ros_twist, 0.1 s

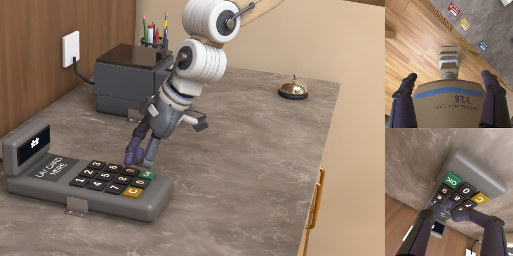R 336 -642 80, 34 -37 -86, 30 91 -27, 0, tips 0 0 146, 0 11 108. L 284 -13 474, 0 0 -100, 0 -100 0, 126, tips 0 75 146, 0 -74 147. Camera 759 308 587, -46 -80 -39, -88 48 6

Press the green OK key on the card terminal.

right_twist: {linear: {x: -0.093, y: 0.036, z: -0.045}, angular: {x: -0.05, y: -0.01, z: -0.01}}
right_gripper: {position: 0.000}
right_thumb: {thumb_x: 0.000, thumb_y: 0.000, thumb_z: 0.000}
right_index: {index_x: 0.000, index_y: 0.000, index_z: 0.000}
left_twist: {linear: {x: 0.000, y: 0.000, z: 0.000}, angular: {x: 0.00, y: 0.00, z: 0.00}}
left_gripper: {position: 0.126}
left_thumb: {thumb_x: 0.000, thumb_y: 0.000, thumb_z: 0.000}
left_index: {index_x: 0.000, index_y: 0.000, index_z: 0.000}
